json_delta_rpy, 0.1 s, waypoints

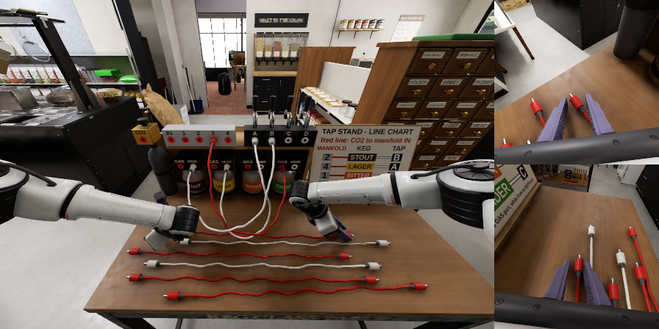R 487 -333 17, -2 -71 -71, -100 2 0, 29. L 498 307 17, 37 61 -70, 86 -51 1, 38. Base. Head 0 35. Camera 157 0 535, 82 0 -57, 0 -100 0

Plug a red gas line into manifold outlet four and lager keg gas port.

{"right": {"position": {"x": 0.8, "y": 0.4, "z": -1.7}, "rotation": {"roll": 0.1, "pitch": -0.3, "yaw": -0.3}, "grip": 0.00}, "left": {"position": {"x": -0.3, "y": -0.1, "z": -2.0}, "rotation": {"roll": -0.3, "pitch": 0.2, "yaw": 0.0}}, "base": {"forward": 0.1, "left": 0.0, "turn_left": 0.0}, "head": {"pan": 0.4, "tilt": 0.0}}
